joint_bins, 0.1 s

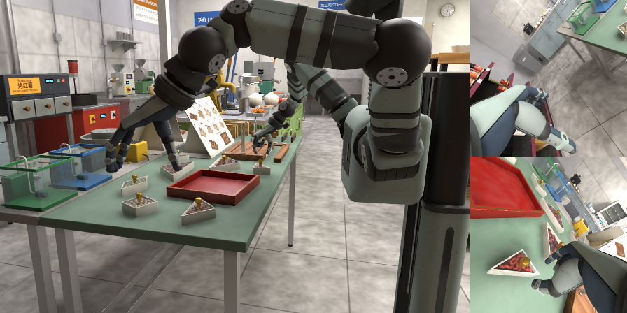R joints 139 13 -69 113 -66 -3 -37, 400 -466 84, 0 0 -100, 100 8 0, 22, tips 13 15 105, 13 64 105, 5 36 62, -8 34 55. L joints 170 48 17 85 56 -28 -59, 502 450 264, 1 0 -100, -100 -8 -1, 81, tips 13 10 103, 18 -89 104, 3 -89 105, -11 -90 102. Torso joints 568. Base. Camera 267 980 411, 16 -96 -23, -99 -17 0

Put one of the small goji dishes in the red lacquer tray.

128 125 130 131 127 128 124 71 128 128 128 128 128 128 128 128 128 128 128 128 128 128 128 128 128 128 128 255 128 128 128 128 128 128 128 128 128 128 128 128 128 128 128 128
